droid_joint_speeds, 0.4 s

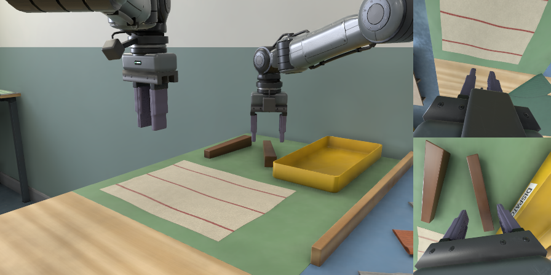R joints -9 1 5 90 -9 -81 -138, 365 -275 63, -1 0 -100, -63 -78 1, 65. L joints -25 13 -27 123 -9 -94 -33, 231 120 176, 1 0 -100, -95 -31 -1, 29. Torso joints 658. Base. Camera -384 374 315, 83 -50 -25, -52 -85 -1

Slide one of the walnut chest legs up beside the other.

[0.01, -0.02, 0.03, -0.01, -0.04, 0.01, -0.03, 0.31, -0.01, 0.01, 0.01, 0.01, 0.00, 0.01, 0.00, 0.69, 0.000, 0.000, 0.000, 0.000]
